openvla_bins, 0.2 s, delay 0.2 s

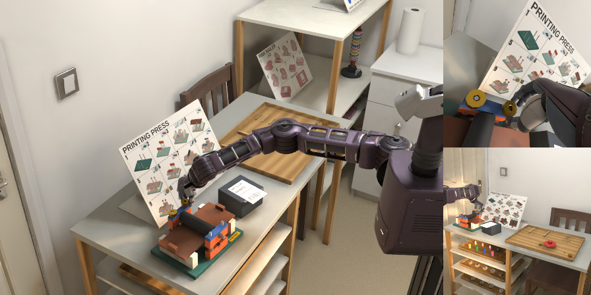R -112 169 1624, 0 84 55, -53 -47 71, 25, tips 13 20 104, 21 56 105, 5 59 105, -9 36 47, -18 35 42. Base. Camera 1153, 0 -84 -55

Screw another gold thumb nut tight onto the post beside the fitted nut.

134 135 118 128 125 126 63 129 129 128 128 129 128 128 128 128 128 128 128 128 128 128 128 128 128
